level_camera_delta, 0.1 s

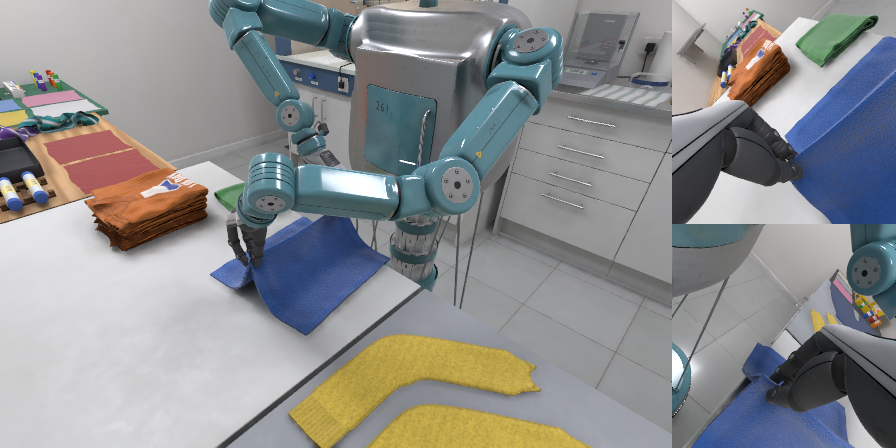R 3 444 760, 1 100 0, 74 -1 -67, 1, tips 15 36 125, 22 52 126, 4 51 126. L -161 445 580, 0 100 0, 74 0 -67, 0, tips 16 -35 126, 21 -51 126, 4 -50 126. Base. Camera 1364, 0 54 84, 100 0 0

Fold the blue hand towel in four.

R494474505500501500499t502516495i499491497m500497498 L492475507500501500499t501481494i499509496m500504498 B500500500
